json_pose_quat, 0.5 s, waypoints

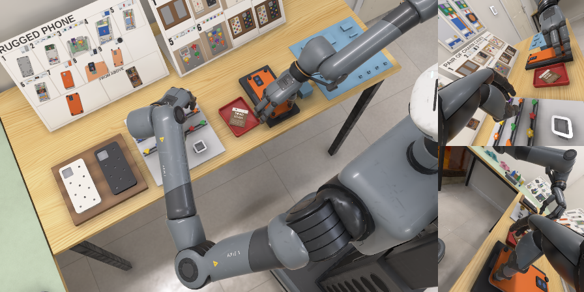R 420 -11 57, 2 13 -99, 14 98 13, 90, tips 17 -8 123, 28 99 125, 6 99 125, -13 40 66. L 560 211 104, 4 -18 -98, -49 86 -17, 21, tips 17 -28 123, 25 -66 125, 6 -65 125, -14 -66 121. Base. Camera 61 438 1147, 32 -21 -93, -61 -79 -3
{"right": {"position": [0.420, -0.011, 0.057], "rotation": [0.006, 0.070, 0.995, 0.064], "gripper": 0.090, "thumb": [0.017, -0.008, 0.123], "index": [0.028, 0.099, 0.125], "middle": [0.006, 0.099, 0.125], "ring": [-0.013, 0.040, 0.066]}, "left": {"position": [0.560, 0.211, 0.104], "rotation": [0.005, 0.251, -0.964, 0.091], "gripper": 0.021, "thumb": [0.017, -0.028, 0.123], "index": [0.025, -0.066, 0.125], "middle": [0.006, -0.065, 0.125], "ring": [-0.014, -0.066, 0.121]}, "base": [0.000, 0.000, 0.000]}

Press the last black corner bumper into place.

{"right": {"position": [0.427, 0.038, 0.058], "rotation": [0.006, 0.069, 0.995, 0.072], "gripper": 0.087, "thumb": [0.017, -0.005, 0.123], "index": [0.029, 0.099, 0.125], "middle": [0.006, 0.100, 0.125]}, "left": {"rotation": [0.006, 0.251, -0.964, 0.091], "thumb": [0.017, -0.029, 0.123], "ring": [-0.015, -0.066, 0.121]}}
